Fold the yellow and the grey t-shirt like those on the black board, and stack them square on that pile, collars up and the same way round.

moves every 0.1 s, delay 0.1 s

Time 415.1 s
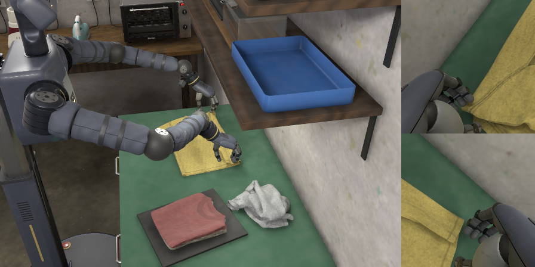C534 R514751575500600500598500521036t514522624i521573625m504573625r488573621l472574609e460679498 L496751669500600500402500522034t515477625i521429626m504428625r487430622l472428610e396682678

R481486493 L486485489500492500500
R480490492 L486487488500492500500
R482493493 L487490489499493500500
R486495495 L490494491499495501500
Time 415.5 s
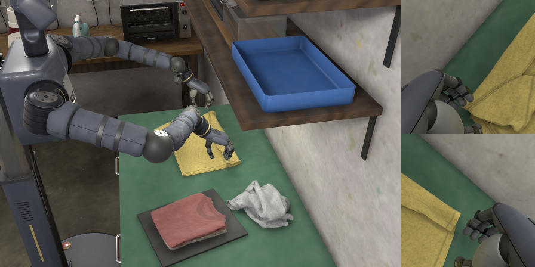C534 R506745571501600500598499521035t514522624i521572625m504572625r488573621l472574609e460677490 L490745664501600501401501510036t515478624i521428625m504427625r487427622l472426610e390678683

R490497497 L494496493500496501500
R495499498 L497498497500498500500
hold
hold
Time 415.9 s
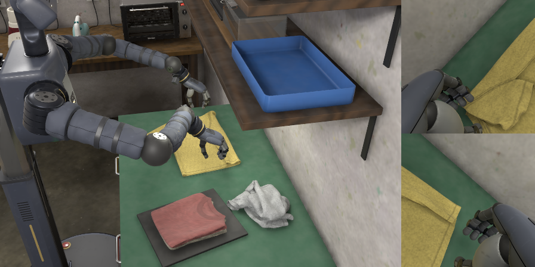C534 R502744570500600500598500521035t514522624i521572625m504572625r488573621l472574609e460676487 L487743661500600500400500504036t515479624i521428625m504427626r487427622l472426610e388677684

R495501500t501502500i500499500m500498500r500498500l500497500 L493501497500499500500t500497500i500503500m500503500r500503500l500502500
R490501499t501505500i500496500m500495500r500495500l500494500e500498497 L485501493500498500500t500496500i500502500m500501500l500503500
R485500498 L477500489500497500500t501491499i500504499m500502499r500503500
R482499498i500496500m500496500r500496500 L472499487500496500500t500498500i500502500m500501500
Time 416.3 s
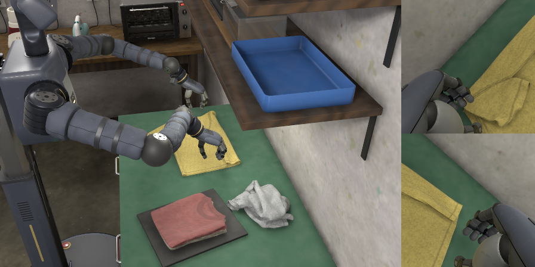C534 R500744569500600500598500521032t515524624i521571625m504570625r488570621l472572609e460676487 L484743660500600500400500503032t515476624i521430625m504429626r487429622l472427610e385677685

R481501498t500502500i500499500m500499500 L470499486500495501500t500495499i500504499m500503499
R481501499t500511497i500495499m500497499 L471499487500495501500t500503500i500499500m500501500
R482502499t500502500i500499500m500499500 L471500488500496500500
R484502498t500508498i500495499m500497499 L472501488500496500500t500504501
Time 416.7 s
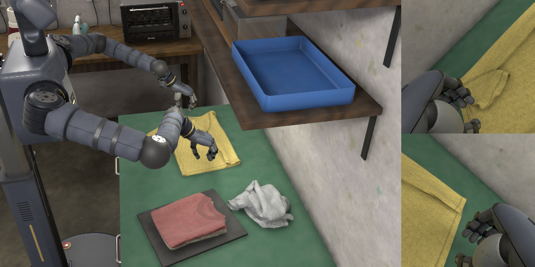C534 R492744569500600500598500521023t515529624i521567625m504566625r488567621l472569609e459677485 L472742654500600500400500496024t515472624i521433625m504431625r487431622l472428610e377676688

R485502499t500494502i500501501m500501501 L472501488500496500500e487494504
R485502499 L473500488500496501500
R486502499e500500499 L474499489499496501500
R487503499 L474500489499497500500
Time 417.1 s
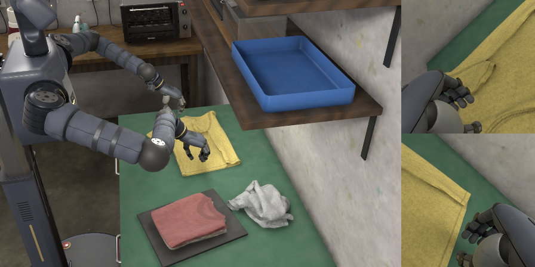C534 R485745568500600500598500521021t515529624i521566625m504566625r488567621l472568609e458679484 L459743648500600500401500489030t515476624i521431625m504431625r487431622l472428610e370674690

R489502500 L474501489500497500500
R489504500 L474501490500496501500
R490506500 L476506491500496501500
R491508499 L477511491500497500500
